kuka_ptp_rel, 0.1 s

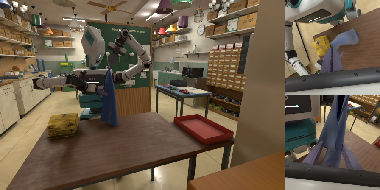R joints 93 12 -86 70 -27 89 -83, 352 89 1069, -70 53 -47, 60 80 1, 62. L joints 130 46 -77 90 146 -109 -111, 310 152 1257, -15 -42 -90, 1 91 -42, 3. Torso joints 316. Base. Camera 1381 194 1306, -95 18 -24, 19 98 0

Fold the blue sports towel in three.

R: PTP_REL {A1 -0.04, A2 0.02, A3 -0.01, A4 0.15, A5 -0.03, A6 -0.13, A7 0.02}
R: GRIP(49.3)
L: GRIP(3.3)
